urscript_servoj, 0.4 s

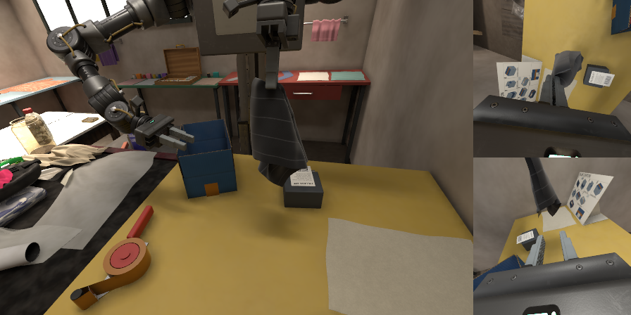R joints 66 51 -110 104 8 22 -123, 480 -123 1087, 17 95 -26, 98 -17 0, 30. L joints 119 15 -112 120 -67 -2 98, 507 108 1246, 34 -3 -94, -94 8 -34, 2. Torso joints 944. Base. Camera 957 141 1366, -81 -22 -54, -20 98 -8
servoj([1.1473, 0.8942, -1.9279, 1.8103, 0.1331, 0.3820, -2.1533]) # right
rq_move(185) # right
servoj([2.0826, 0.2686, -1.9539, 2.0938, -1.1699, -0.0343, 1.7133]) # left
rq_move(249) # left
set_torso([0.944])
set_base([0.000, 0.000, 0.0000])

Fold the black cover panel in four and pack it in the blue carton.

servoj([2.0830, 0.2672, -1.9539, 2.0938, -1.1708, -0.0339, 1.7149]) # left
rq_move(243) # left
set_base([0.000, 0.000, 0.0003])
